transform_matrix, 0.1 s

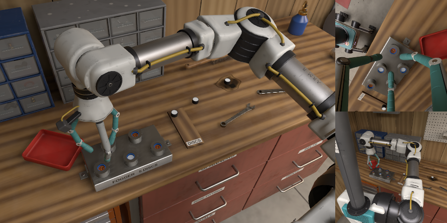R 500 186 133, 0 -1 -100, 99 -11 0, 48, tips 0 -31 199, 26 15 200, -26 15 200. Camera 64 313 725, 56 -42 -72, -57 -82 4
matrix: 0.107 0.994 0.003 0.500 0.994 -0.107 -0.006 0.186 -0.006 0.004 -1.000 0.133; gripper: 0.048; thumb: 0.000 -0.031 0.199; index: 0.026 0.015 0.200; middle: -0.026 0.015 0.200

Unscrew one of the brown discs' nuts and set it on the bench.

matrix: 0.431 0.902 -0.001 0.497 0.902 -0.431 -0.006 0.190 -0.006 0.002 -1.000 0.118; thumb: 0.000 -0.031 0.200; index: 0.026 0.015 0.199; middle: -0.026 0.015 0.199
